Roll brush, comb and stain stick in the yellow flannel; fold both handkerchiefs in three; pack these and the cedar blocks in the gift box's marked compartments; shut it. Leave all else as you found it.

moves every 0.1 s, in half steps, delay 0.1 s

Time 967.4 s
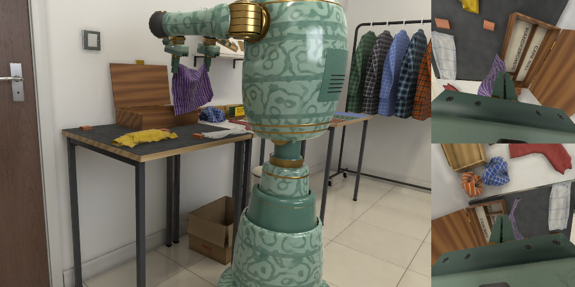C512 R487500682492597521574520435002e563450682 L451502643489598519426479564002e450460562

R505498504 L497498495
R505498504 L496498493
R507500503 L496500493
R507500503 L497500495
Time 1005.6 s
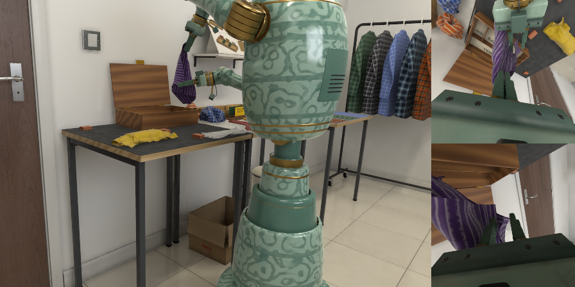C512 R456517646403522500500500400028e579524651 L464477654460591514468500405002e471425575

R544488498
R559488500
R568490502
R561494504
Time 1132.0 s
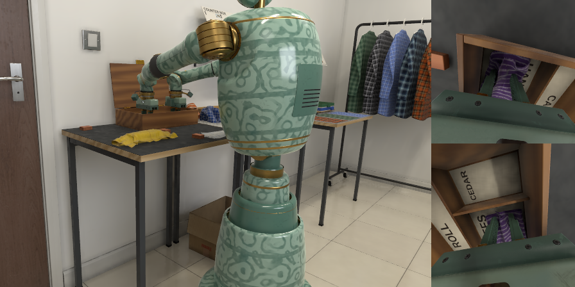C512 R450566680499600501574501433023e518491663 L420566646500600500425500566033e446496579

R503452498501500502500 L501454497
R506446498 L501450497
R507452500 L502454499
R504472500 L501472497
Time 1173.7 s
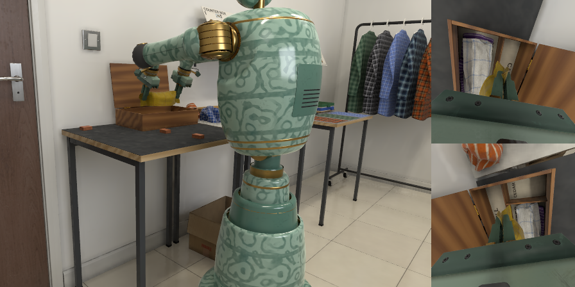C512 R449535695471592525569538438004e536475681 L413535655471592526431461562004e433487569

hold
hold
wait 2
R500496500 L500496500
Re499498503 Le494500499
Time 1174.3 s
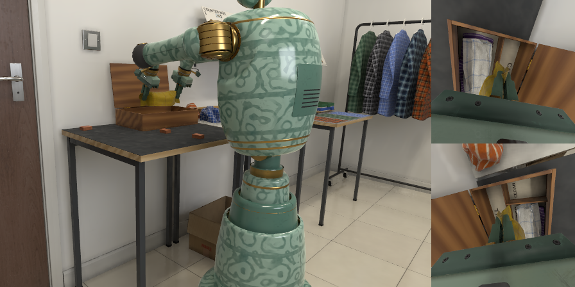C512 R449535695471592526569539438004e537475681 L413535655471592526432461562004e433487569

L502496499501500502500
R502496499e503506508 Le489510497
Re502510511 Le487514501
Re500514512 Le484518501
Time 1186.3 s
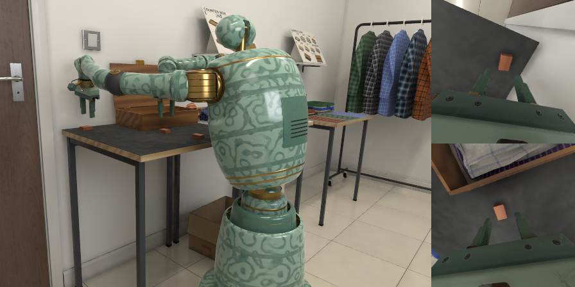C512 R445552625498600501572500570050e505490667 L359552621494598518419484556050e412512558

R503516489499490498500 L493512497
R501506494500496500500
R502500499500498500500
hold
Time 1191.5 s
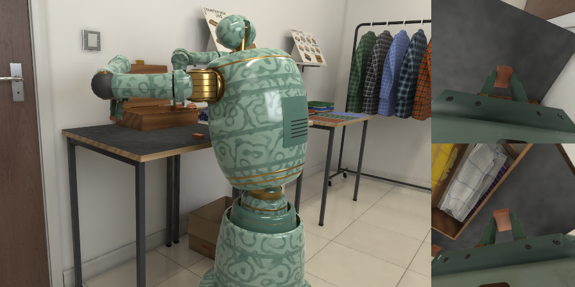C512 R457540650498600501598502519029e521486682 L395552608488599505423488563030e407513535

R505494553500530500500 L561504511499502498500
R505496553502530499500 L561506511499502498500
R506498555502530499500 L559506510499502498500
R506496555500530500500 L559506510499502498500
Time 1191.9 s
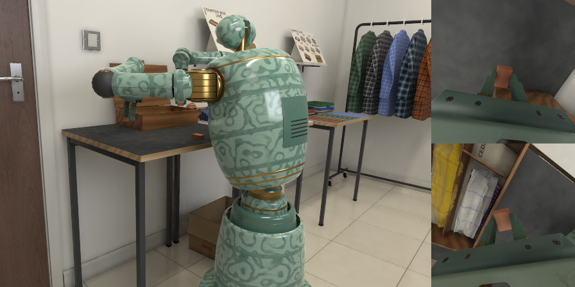C512 R458539662499600501600501496029e526486686 L408553611489599505424488564030e407512537

R506498555500532500500 L561506511499502498500
R505498553501532502500 L560504509499502498500
R505498553501530502500 L559504510499504498500
R505496553500530500500 L560506512
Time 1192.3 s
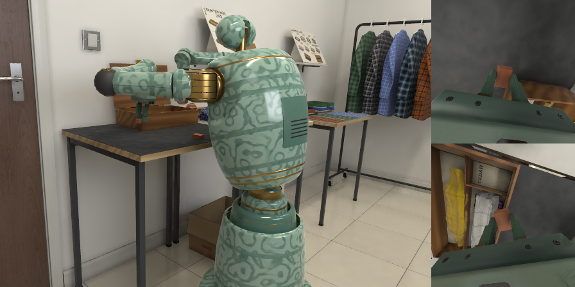C512 R459539674499600502596502472029e530486688 L421554613489599504425489565030e408511541

R504498552500530500500 L561508514
R503500546500530500500 L557510516500502500500
R501502542501528502500 L555514520
R497508544501524502500 L551518525
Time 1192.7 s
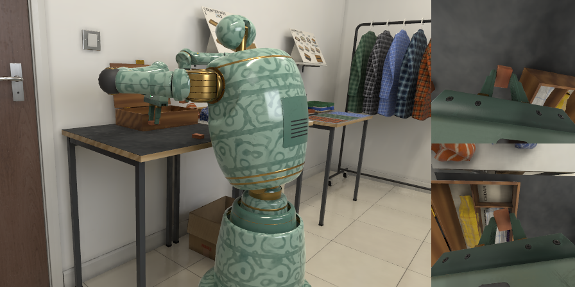C512 R459539686499600501587501451029e532487690 L434557617489599504426489567030e409510548

R493516549500520500500 L548520524
R492520543500518500500 L536526520
R490518532501516502500 L526528515
R491514523501514502500 L513526506
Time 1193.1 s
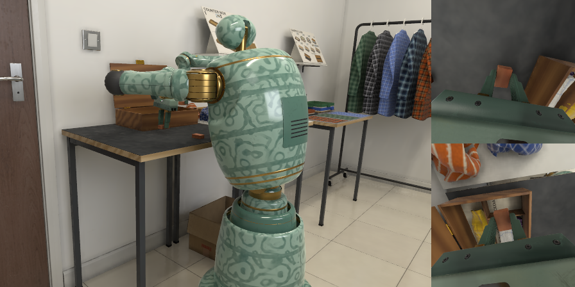C512 R458543696499600501578502438029e531490690 L443562622490599504426490567030e411511557

R493510516500510500500 L504520500
R498504508 L502510499
hold
hold
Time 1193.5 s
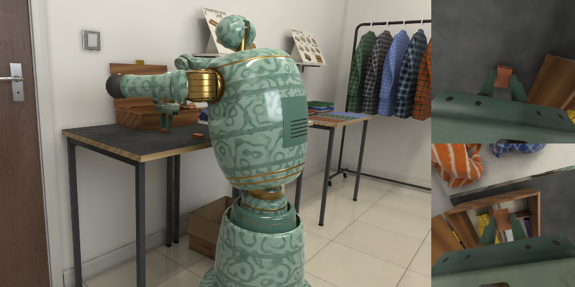C512 R457545699499600501574502433029e529492690 L444566622490599504426490567030e412515559

hold
R499502498 L501486497500500500515
R500506500 L500470496e498486497
R502510499 L496454490
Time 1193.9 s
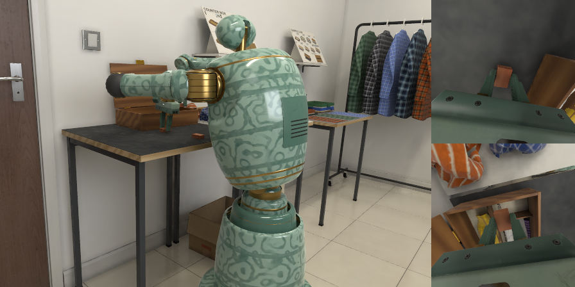C512 R456546699499600501574502433029e529492690 L444564622490599504426490567045e412514559

R502514499 L492444484
R500514500 L485448469502500499500
R500514500 L478460457504500500500
R499516498 L473466453
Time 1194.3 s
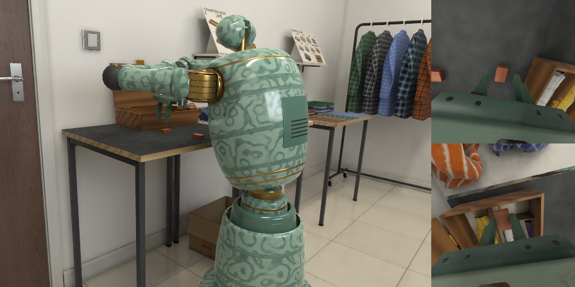C512 R456549699499600501575502433029e529494690 L442553617490599505426489567045e410507554

R499516498 L472466452503500501500
R500516500 L472468452503500501500
R502514499 L471470450503500501500
R502514499 L469472451503500501500
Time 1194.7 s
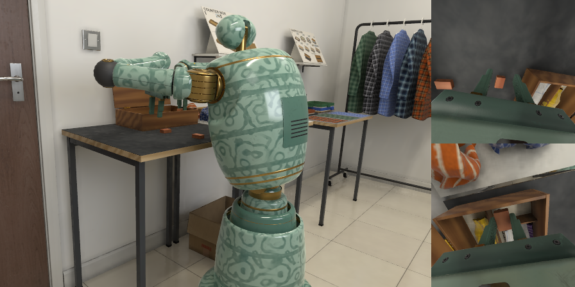C512 R456553699499600501575502433029e529496690 L435546606490599508426487566045e408503540

R500514500 L468476449
R500516500 L467482448501500502500
R502516499 L464486447502500503500
R502514499 L464488447
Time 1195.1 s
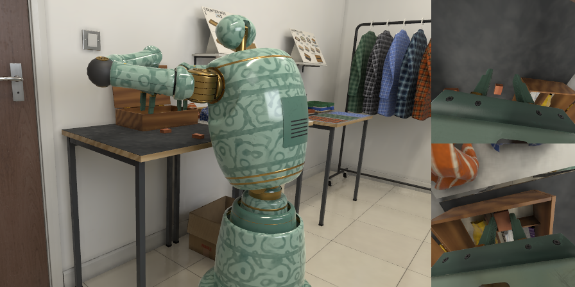C512 R456557699499600501575502433029e529498691 L428542595489599511427485566045e408502525

R500514500 L465488449501500502500
R500516500 L464488447502500503500
R501516497 L463488448
R501514497 L463486448501500502500
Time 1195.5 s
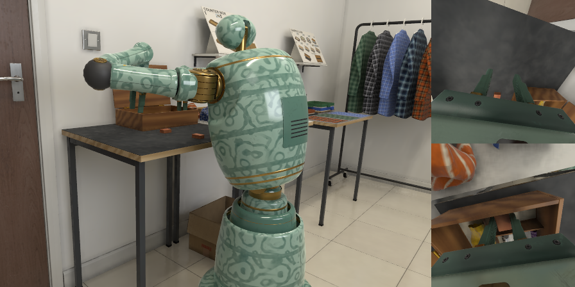C512 R456560699499600501575502433029e529500691 L420539583487598512427482566045e411503510

R502514499 L465486449502500503500
R502514499 L470490453
R502512499 L474490462
R500508500 L479492471501498502500
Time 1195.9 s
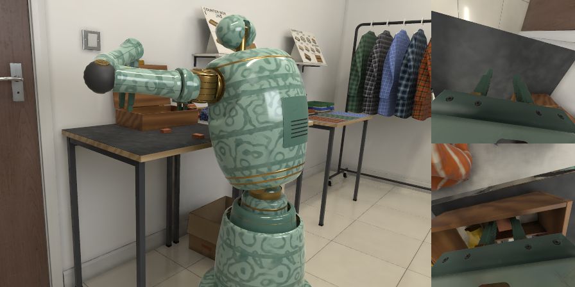C512 R456564699499600501574502433029e529502691 L413537573486598514427480566045e416505497

R500504500 L487494480
L495498489
L498498497
hold
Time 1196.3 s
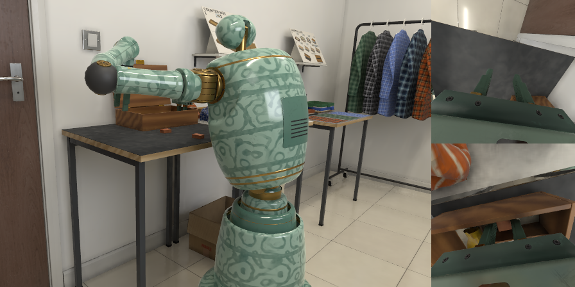C512 R456565699499600501575502433029e529503691 L410536569485598514427479565045e418505493

hold
R502500499500500500510
R503498501500500500507
R501484502
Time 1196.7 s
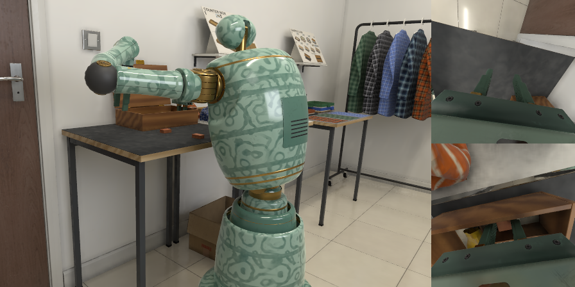C512 R456565699499600501575502433039e529503691 L410536569485598514427480565045e418505493

R500468500
R501450494
R505438492
R508432486500496500500
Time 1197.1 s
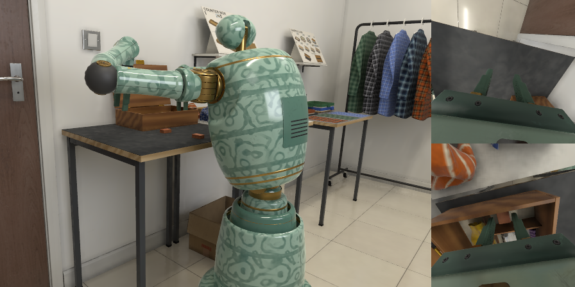C512 R456557698499600501574502433036e529500691 L410536569485598514427480565045e418505493

R508436476500492500500
R511444465500490500500
R514452455502488499500
R516468454502482499500
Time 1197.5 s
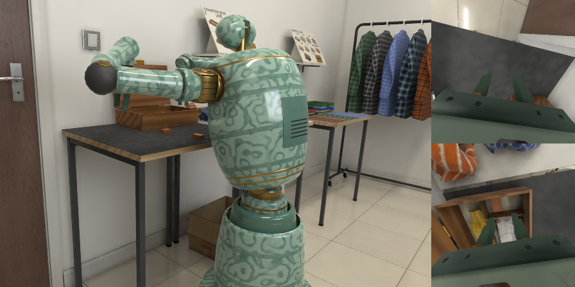C512 R458543692498600502579502438036e531492691 L410536569485598514427480565045e418505493

R514482458500478500500
R508492476499486498500
hold
R501500497
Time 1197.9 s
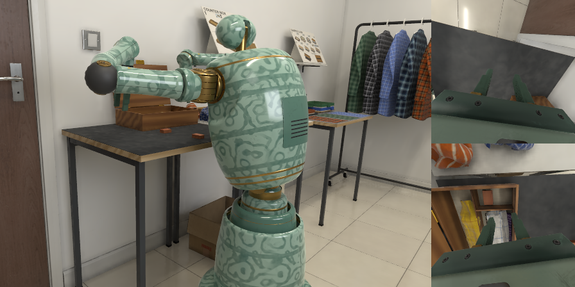C512 R461540685499600502585502448036e534488691 L410536569485598514427480565045e418505493

hold
R501498494500496500510
R509498473501486502500
R515498448501474502500
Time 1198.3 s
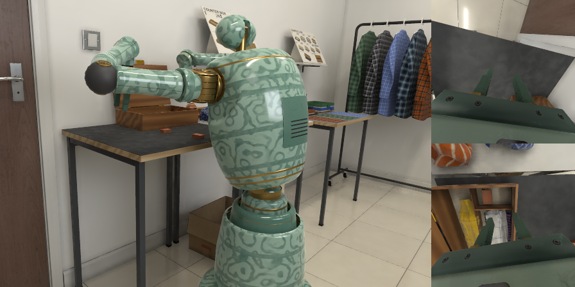C512 R461540684499600502587502450046e533488690 L410536569485598514427480565045e418505493

R517498437500468500500
R518498434500468500500
R520498433500468500500
R520498433500468500500e496486493
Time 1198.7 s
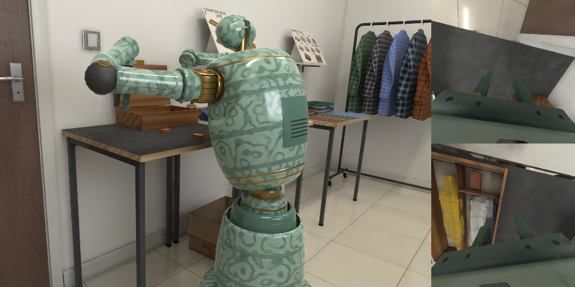C512 R464540670498600503596503472046e535487691 L410536569485598514427480565045e418505493

R518498434500468500500e493488493
R520500433500468500500
R518500434500468500500
R518500434502468499500
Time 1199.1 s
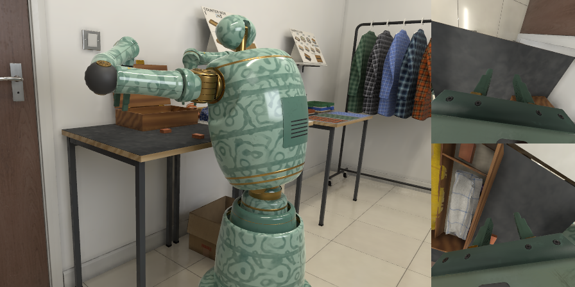C512 R468540656497600503600503496046e534485690 L410536569485598514427480565045e418505493

R517500437502468499500
R517504437500468500500
R515506438499468498500
R515508438499468498500
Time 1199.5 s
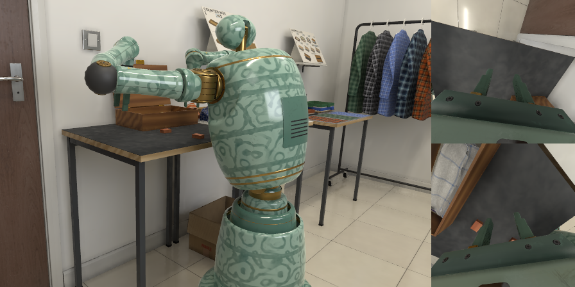C512 R472541641497600503598503521046e530484687 L410536569485598514427480565045e418505493

R517510440502468499500
R517510440502468499500
R515508441500468500500
R515510441500468500500
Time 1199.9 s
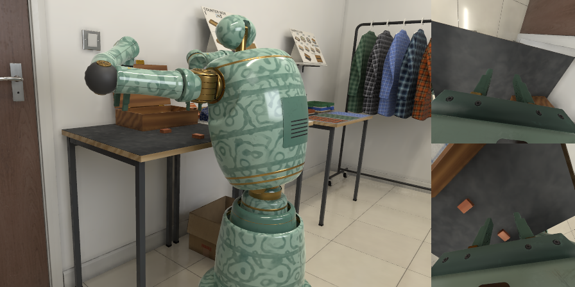C512 R475543628497600504589501545046e523484683 L410536569485598514427480565045e418505493

R515510441500470500500
R515510441500470500500
R516510443502468499500
R514510447502468499500
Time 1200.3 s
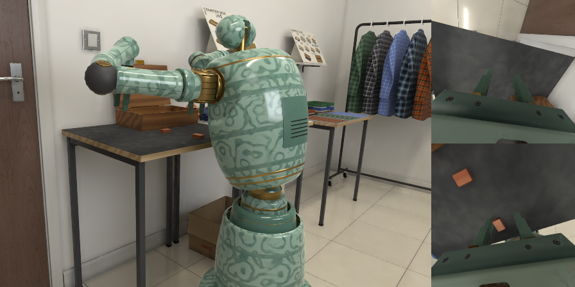C512 R479545615496600504576501565046e516484677 L410536569485598514427480565045e418505493

R512512452500472500500
R511516458500478500500
R510524463500488500500
R509530469
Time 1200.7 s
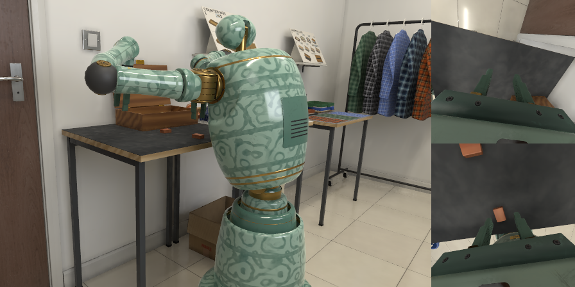C512 R481549605496600504562499578046e509484670 L410536569485598514427480565045e418505493

R506528480
R504522488
R503512493
hold
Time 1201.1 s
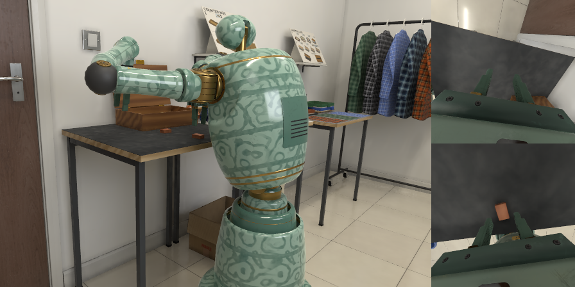C512 R482555600496600504562500579046e505488667 L410536569485598514427480565045e418505493

hold
hold
R500504500499498498496
R498512501
R497520499496498498497
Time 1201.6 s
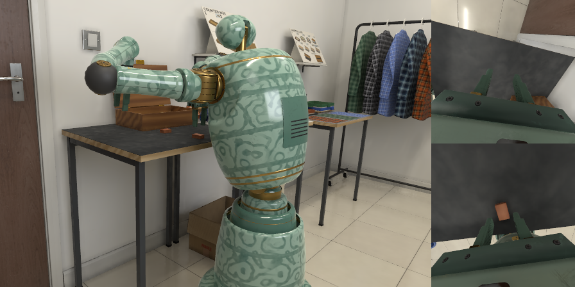C512 R482556600496600503561500579042e505489667 L410536569485598514427479565045e418505493

R497524499495498496500
R498526501497498495500
R498526501498498497500
R499524498
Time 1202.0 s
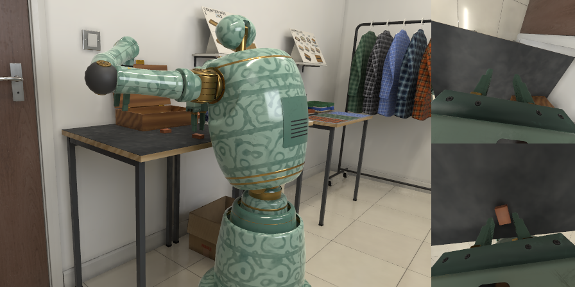C512 R481561601500600501560500580040e504493668 L410536569485598514427480565045e418505493

R502520499
R502514499
R502510499
hold
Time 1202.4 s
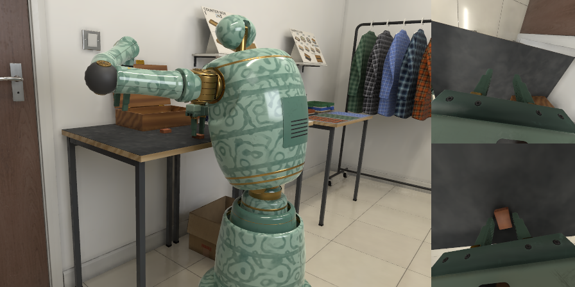C512 R481566600500600500560500580040e504496668 L410536569485598514427479565045e418505493

hold
hold
R500500500500500500496
hold
R500498500500500500496
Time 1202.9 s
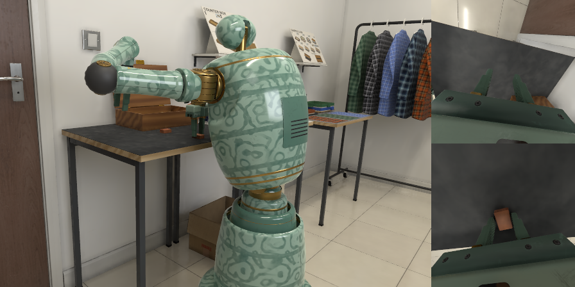C512 R481566600500600500560500580036e503496668 L410536569485598514427479565045e418505493

R502498499
R503498501500500500496
hold
R500500500500500500496
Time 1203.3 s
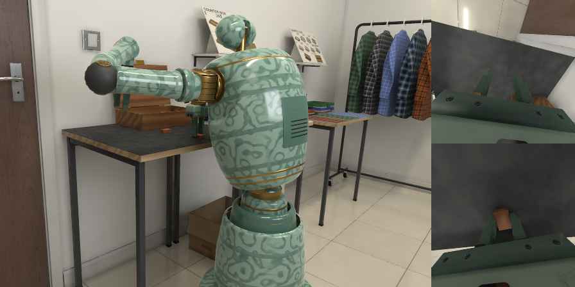C512 R481566600500600500560500580029e504496668 L410536569485598514427480565045e418505493

hold
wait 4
R503486501
R502470503
R502454511
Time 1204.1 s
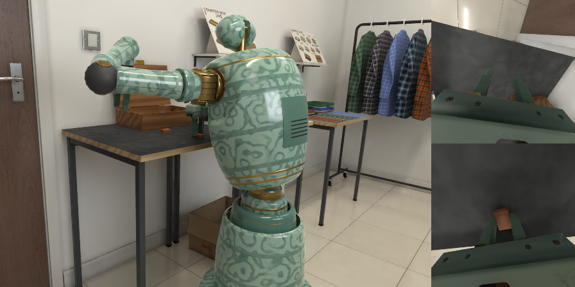C512 R481565601500600500560500580029e504496668 L410536569485598514427480565045e418505493

R501446516500502500500
R500454526500512500500
R498468534500522500500
R497476544501528502500
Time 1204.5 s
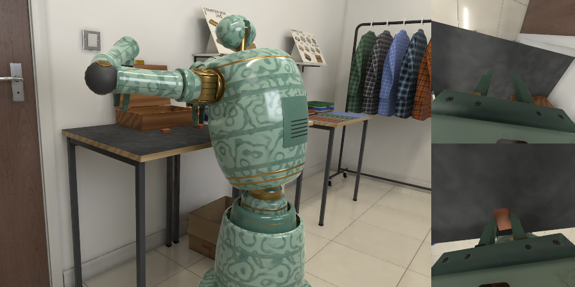C512 R481555604500600500563500578029e508490671 L410536569485598514427479565045e418505493

R498478553501530502500
R498478558500532500500
R497478559502534499500
R494476558503534501500
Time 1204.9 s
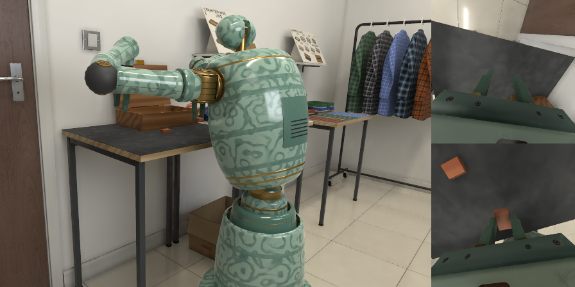C512 R481550616499600500579501562029e516488679 L410536569485598514427479565045e418505493

R496476557501532502500
R497478559501532502500
R495478560503532501500
R495480560502532499500
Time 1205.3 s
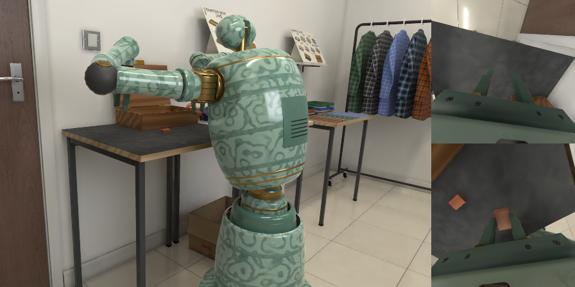C512 R479545629498600501592501540029e526486685 L410536569485598514427479565045e418505493

R493482561500532500500
R491488560501532502500
R490490559501532502500
R489492561500532500500
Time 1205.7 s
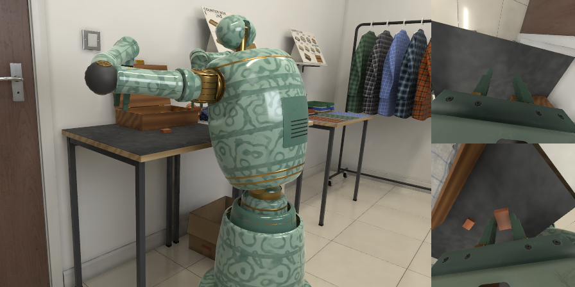C512 R478541643498600501599501516029e533485689 L410536569485598514427479565045e418505493

R487494562500534500500
R487494562501534502500
R487494562501532502500
R487494562500532500500
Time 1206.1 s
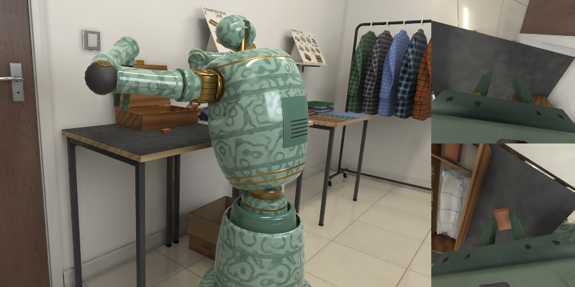C512 R475540657498600501599502490029e539486692 L410536569485598514427479565045e418505493

R487492562500532500500
R487492562501532502500
R488494560503532501500
R488496552500532500500
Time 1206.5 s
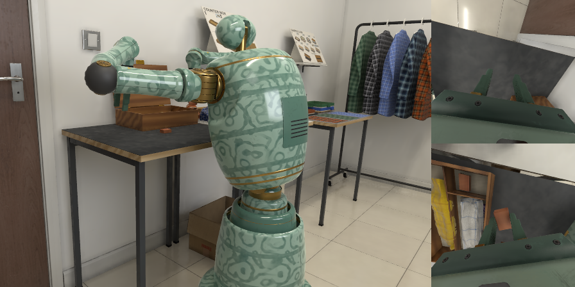C512 R472538671498600501594502466029e541486693 L410536569485598514427479565045e418505493

R488500548500532500500
R483508551500526500500
R478514552501520502500
R478518544501518502500
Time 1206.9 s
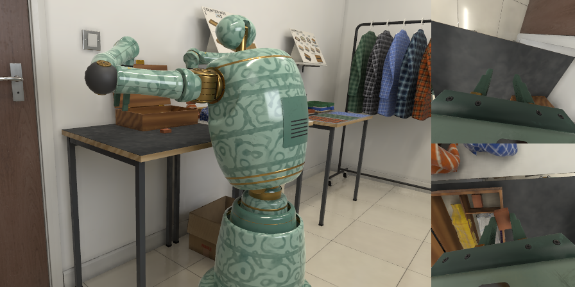C512 R468539683499600501583501445029e541487693 L410536569485598514427479565045e418505493

R480518536501516502500
R487516527500514500500
R490512518502510499500
R494504509
